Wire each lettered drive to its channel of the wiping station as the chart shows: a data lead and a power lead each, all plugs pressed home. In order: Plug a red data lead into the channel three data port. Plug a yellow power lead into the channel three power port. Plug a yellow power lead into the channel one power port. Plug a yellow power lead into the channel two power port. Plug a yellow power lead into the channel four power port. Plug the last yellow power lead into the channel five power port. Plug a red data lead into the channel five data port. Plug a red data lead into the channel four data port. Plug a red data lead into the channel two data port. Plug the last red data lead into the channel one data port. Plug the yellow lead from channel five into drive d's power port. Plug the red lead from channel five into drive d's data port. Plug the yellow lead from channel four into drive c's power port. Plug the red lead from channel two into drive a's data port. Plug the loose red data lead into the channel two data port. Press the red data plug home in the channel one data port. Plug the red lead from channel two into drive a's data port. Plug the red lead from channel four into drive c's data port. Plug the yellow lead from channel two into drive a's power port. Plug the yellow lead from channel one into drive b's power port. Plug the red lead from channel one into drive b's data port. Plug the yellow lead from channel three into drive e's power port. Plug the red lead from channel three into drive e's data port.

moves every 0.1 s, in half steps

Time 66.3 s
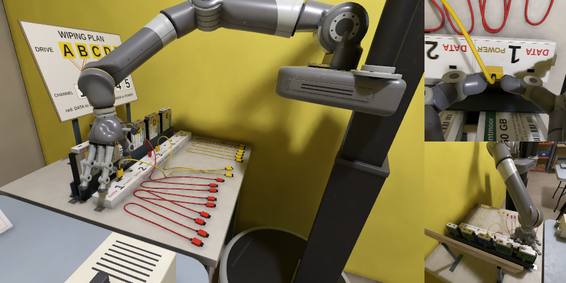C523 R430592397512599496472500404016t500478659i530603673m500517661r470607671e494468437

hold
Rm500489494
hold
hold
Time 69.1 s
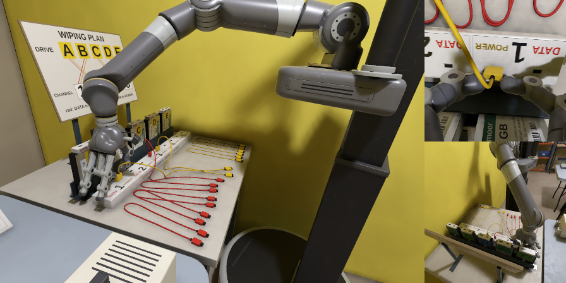C523 R429597397504600503472504404016t500477659i530607671m500516659r470607671e494468434

hold
R503506497
R501500497t500511495m500485493
R501500497t500504499m500495498
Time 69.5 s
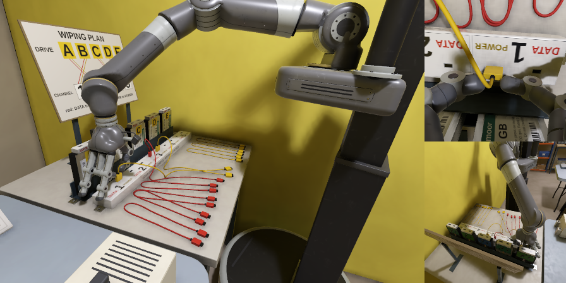C523 R429597397505600503472504404016t500477659i530607671m500516660r470607671e494468434

R501500497t500499500m500501500
Rt500498500m500502500
Rt500496500m500504500
Rt500496500m500504500
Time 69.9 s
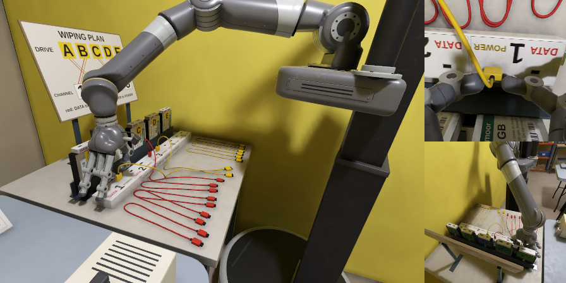C523 R429597397505600503472504404021t500474659i530607671m500518660r470607671e494468434

hold
Rt500501499i500508494m500503500r500508494
Ri500507495r500507495
Ri500513490r500513490
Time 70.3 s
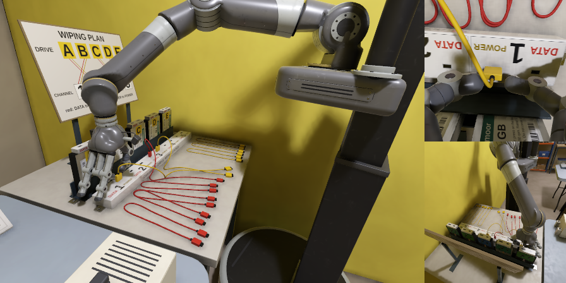C523 R429597397505600502472504404024t500474658i530611668m500521660r470610669e494468434

Rt500502500
Ri500506495r500506495
Ri500505495r500505495
R500498500t500497500i500505496m500504500r500505496
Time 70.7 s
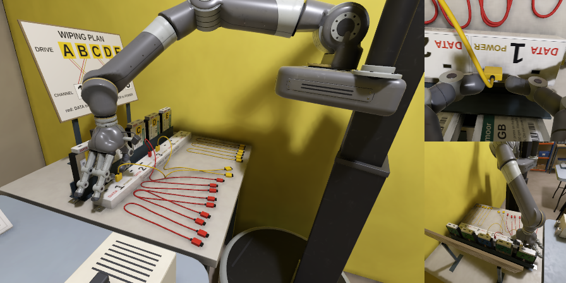C523 R429597397505600502472504404023t500475658i530621660m500522660r470618663e494468434

R500488500r500508493
R502474499m500503500e504484509
R504454499r500504496e508468514
R509440501500502500500r500501499
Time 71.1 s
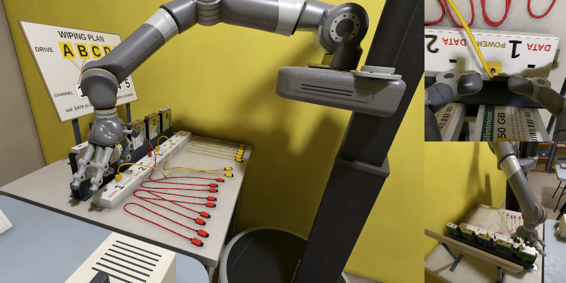C523 R429589397504600502472504404030t500473658i530625657m500526660r470625657e494464436

R524438506500512500500
R543448516500524500500
R559472537500544500500
R572496553498562501500
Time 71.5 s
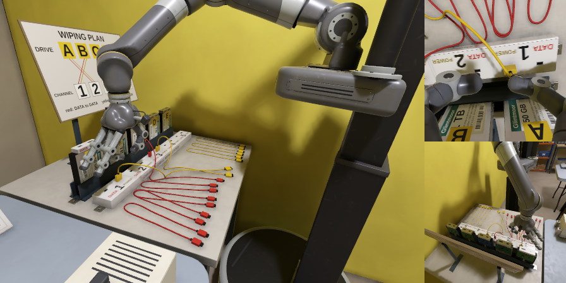C523 R440581402504600501448503415030t500472658i530625657m500526660r470625657e499449442

R577506560498568501500
R579506559498570501500e535458551
R578508558498570501500
R579508559498570501500
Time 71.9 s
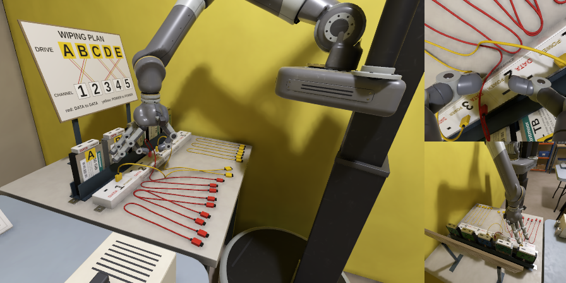C523 R457582415502600498411501454030t500472658i530625657m500526660r470625657e507439452

R579508559498570501500
R579510559500570500500
R579510559501570502500
R581510559501570502500
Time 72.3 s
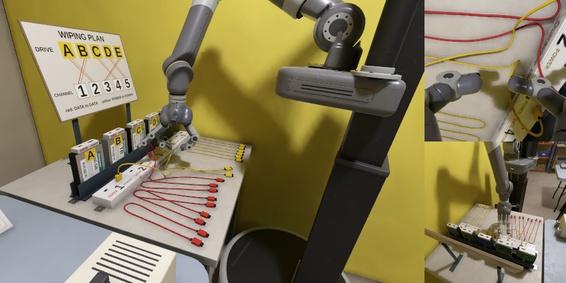C523 R475584429499600498400499507030t500472658i530625657m500526660r470625657e514429455

R583512558501570502500
R583514558503570501500
R583516558502570499500
R584516555502570499500
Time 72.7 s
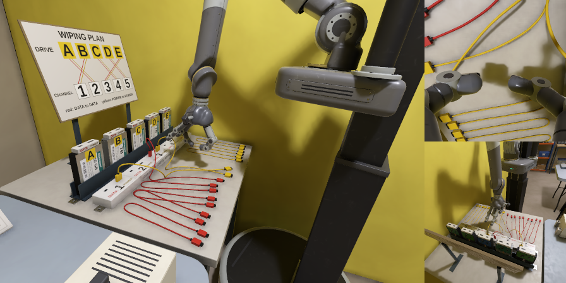C523 R494588442497600500419498558030t500472658i530625657m500526660r470625657e515422447

R585516557502570499500
R583514558503568501500
R583514560504568500500e480518476
R583514560504570499500e486522501
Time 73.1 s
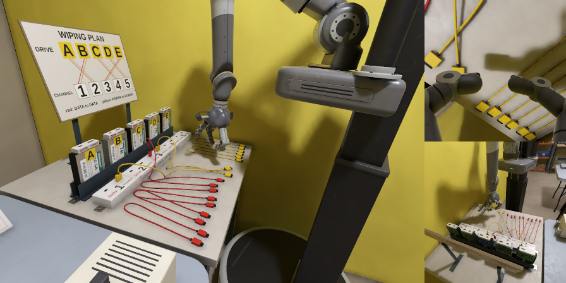C523 R512591455497600503461496592030t500472658i530625657m500526660r470625657e511424439

R583514558504570499500e495522530
R583516558504568499500e503524551
R580514557502566499500e509522561
R573514551502560499500e515520565
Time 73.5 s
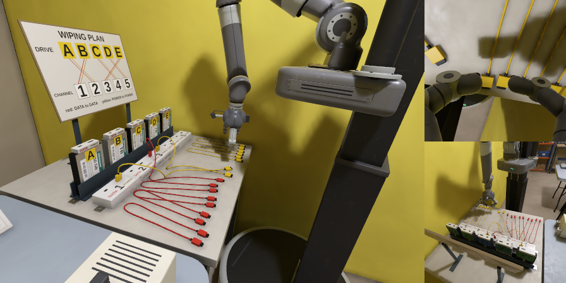C523 R531594468500600505513495599030t500472658i530625657m500526660r470625657e512428450

R555510537502544499500e516514552
R535506523502528499500e513508534
R515502511502514499500
hold
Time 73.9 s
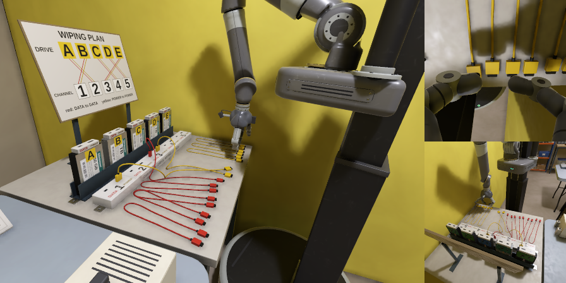C523 R537596472502600506532494595030t500472658i530625657m500526660r470625657e515431459

hold
R496506501
R494516502500498500500
R492530501500496500500
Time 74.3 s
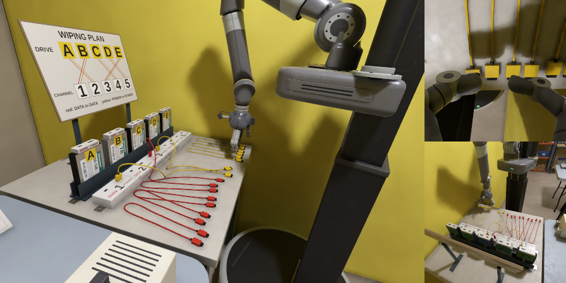C523 R536598473502600506531494595030t500472658i530625657m500526660r470625657e514432459

R488540502
R487544505500498500500
R491544504500496500500
R496536501
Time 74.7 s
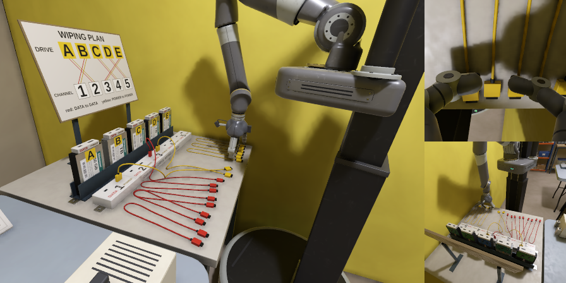C523 R534608473502600506528494596030t500472658i530625657m500526660r470625657e509442460

R504524499
R511510496
R516502496e489510489
R517500495e492508490
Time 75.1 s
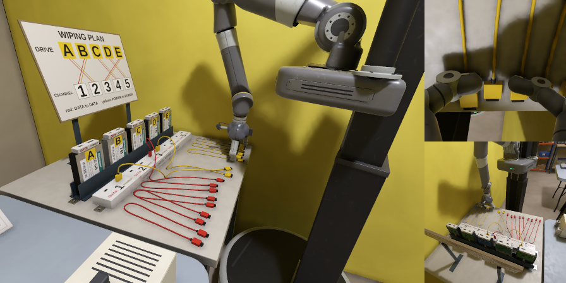C523 R536610473502600506528494596030t500472658i530625657m500526660r470625657e507447460

R511500496e497506497
Re500502500
hold
hold
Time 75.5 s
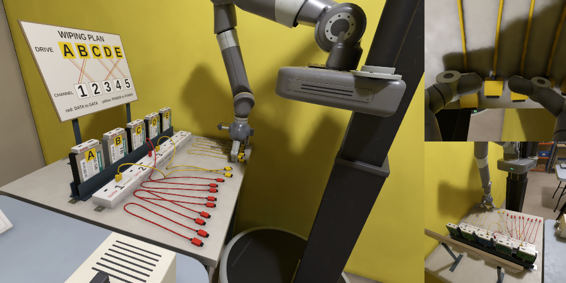C523 R537610472502600506528494596030t500472658i530625657m500525660r470625657e507447459

hold
hold
Rt500505500m500495500
hold
Rm500495500
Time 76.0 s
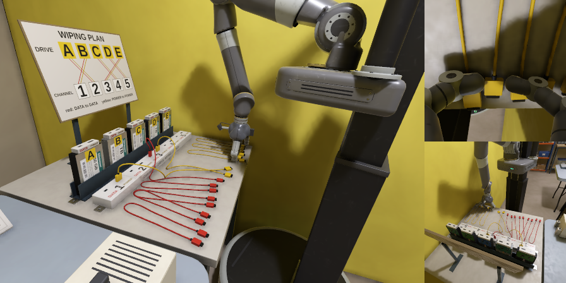C523 R537610472502600506528494596022t500476658i530625657m500522660r470625657e507447459

Rt500503500m500495500
Rt500503500m500495500
Rt500503500m500495500
Rt500501499m500496498r500499501
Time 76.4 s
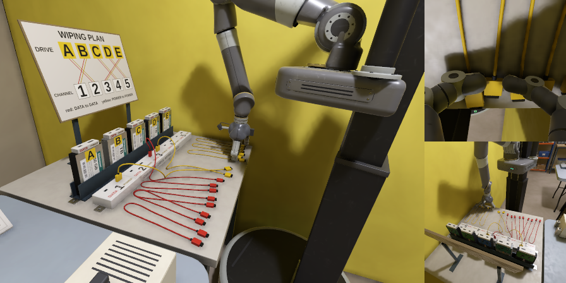C523 R537610472502600506528494596018t500477658i530625657m500518661r470625657e507447459

Rt500503498i500497503m500494497r500497503
R500496500i500495504r500496503
R500484500r500496503
R500466500i500497502m500494498r500497502
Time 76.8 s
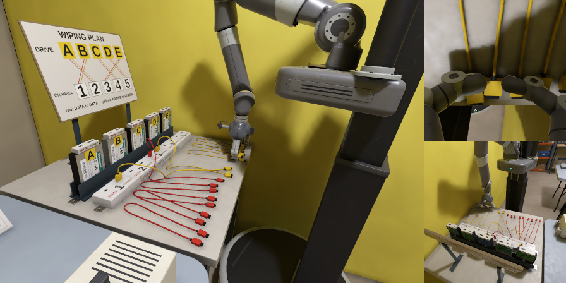C523 R537607472502600506528494596017t500478658i530620661m500517660r470620661e508445459

R500446500t500504498i500495504m500493497r500494505
R500444500t500505498i500494505m500492497r500494505
R500458500i500493505m500491496r500493505
R500476500
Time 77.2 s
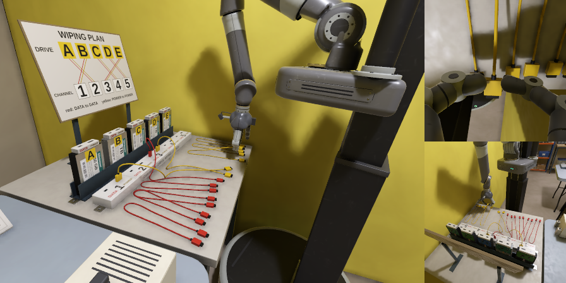C523 R537597472501600506528494596016t500478658i530614666m500517660r470614665e513433459

R500490500t500507497i500497502m500490495r500496503
Rt500508496i500497502m500489494r500496502
Ri500496502m500488494r500496503
Rt500509496i500496503m500487494r500496502
R496496500500496500500i500496502m500486493r500497502
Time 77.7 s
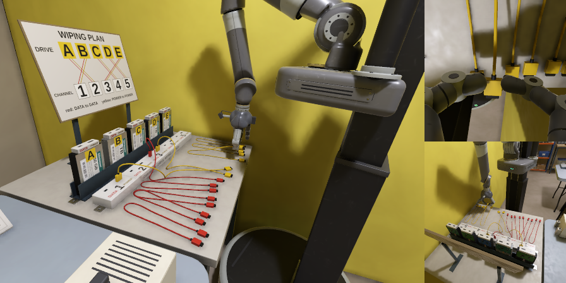C523 R537596472502600506528494596016t500478658i530608669m500517660r470609669e514431459

R490490495500486500500t500509495i500496502r500496502
R479482489502470499500t500510495i500496502m500485492r500497502e488484459
R467470483503450501500e488474440
R459462477501438502500t500511494i500497502m500483491r500497502e497464437
